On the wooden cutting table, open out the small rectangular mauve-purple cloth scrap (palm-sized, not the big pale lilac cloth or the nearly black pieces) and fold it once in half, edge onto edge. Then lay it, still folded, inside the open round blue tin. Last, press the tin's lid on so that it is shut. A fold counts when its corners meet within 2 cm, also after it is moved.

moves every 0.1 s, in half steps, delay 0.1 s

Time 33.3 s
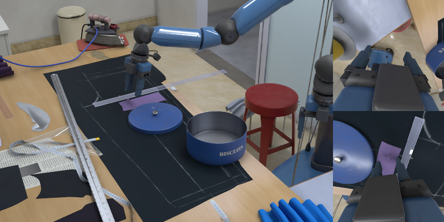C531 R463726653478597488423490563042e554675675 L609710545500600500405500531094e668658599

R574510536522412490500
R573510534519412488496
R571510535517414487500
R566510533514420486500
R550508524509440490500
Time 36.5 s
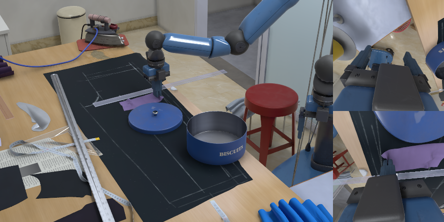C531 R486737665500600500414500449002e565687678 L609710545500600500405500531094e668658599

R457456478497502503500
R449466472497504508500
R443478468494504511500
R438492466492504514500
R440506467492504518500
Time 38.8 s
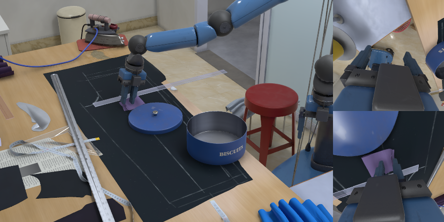C531 R457735649477596487414474456026e548665673 L609710545500600500405500531094e668658599

hold
hold
R501488502501500497500
R503476503502500495500
R515466507508500486500
R528464513511498479500
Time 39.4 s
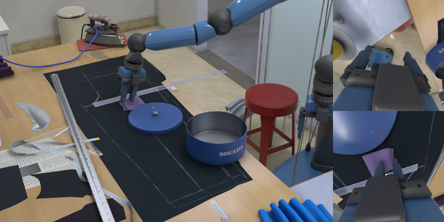C531 R457733649478597488414475456026e548664672 L609710545500600500405500531094e668658599

R544480520513496478500
R555506526513496478500
R546514521510496481500
R528508513506498489500
R513504506504500494500
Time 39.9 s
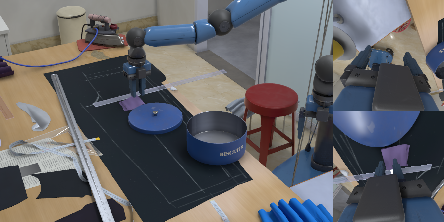C531 R468729654498600498412497452026e548664672 L609710545500600500405500531094e668658599

R505502502501500497500
hold
hold
R498508501
R498518501499498503500
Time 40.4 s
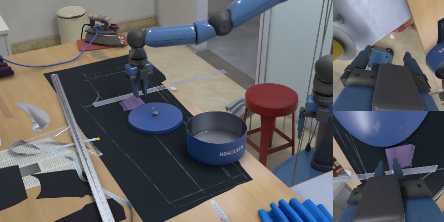C531 R470730655500600500413500452026e548664672 L609710545500600500405500531094e668658599

R498526501
R498530501500498504500
R497524499500498504500
R497520499499498503494
R495510498499500503500
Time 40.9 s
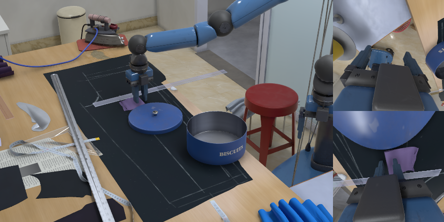C531 R470737655498600499413498450026e548665672 L609710545500600500405500531094e668658599

R495504498499500503488
R495502498
R495502498501500502493
R494502496500500504500
R494502496500500504504
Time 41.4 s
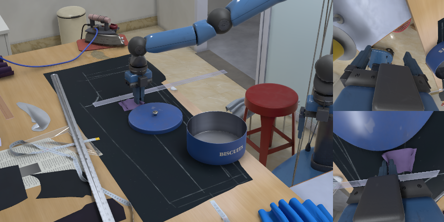C531 R468738655496600499414496450007e547663672 L609710545500600500405500531094e668658599

hold
hold
hold
R497502499500500500495
hold
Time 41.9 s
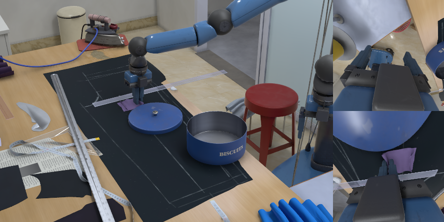C531 R467738654494600499414494450008e547663672 L609710545500600500405500531094e668658599

hold
R499502498
hold
hold
hold
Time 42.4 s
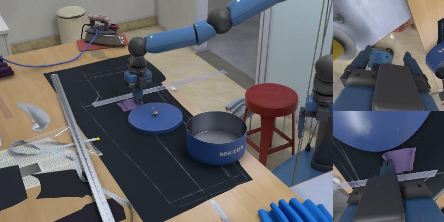C531 R467738654494600499414494450002e547662671 L609709545500600500405500531094e668658599

hold
hold
R502490499
R501474497500502500500
R504450494500506500500
R508426493500506500500
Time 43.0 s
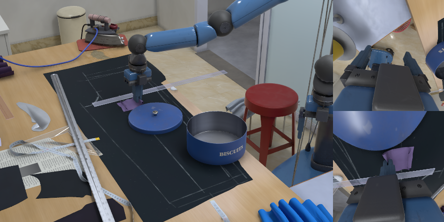C531 R467736654494600499413494450002e548665671 L609710545500600500405500531094e668658599

R508414493498506501500
R510412492497508499500
R519416482497512499500
R527422470496514501500
R544440453495520504500
